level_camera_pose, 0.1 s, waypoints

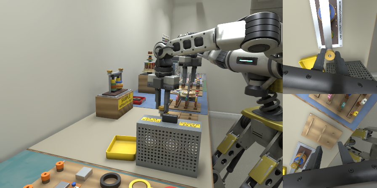R 250 139 963, 0 100 0, 91 0 42, 41. L 83 202 684, 0 100 0, 80 0 -60, 24. Base. Camera 335, 0 22 98, 100 -2 0
R562535491500600500591500542041 L521551421500600500580500440024 B500500500

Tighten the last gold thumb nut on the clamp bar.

R562535491500600500591500541041 L520551421500600500540500408000
